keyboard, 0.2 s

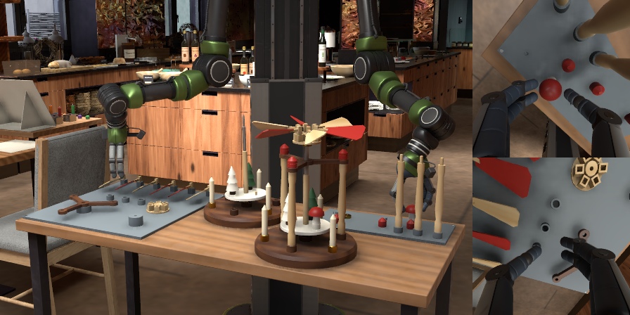R -363 440 1886, 0 100 -7, 4 -7 -100, 29, tips 0 -24 146, 12 22 147, -12 22 146. L 472 490 1654, 4 100 6, -96 5 -29, 40, tips 0 29 145, 12 -28 146, -12 -28 146. Base. Camera 539, 0 21 98, 100 1 0

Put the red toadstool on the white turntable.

L> f2 z3 thumb 0 2 1 middle 0 -2 1
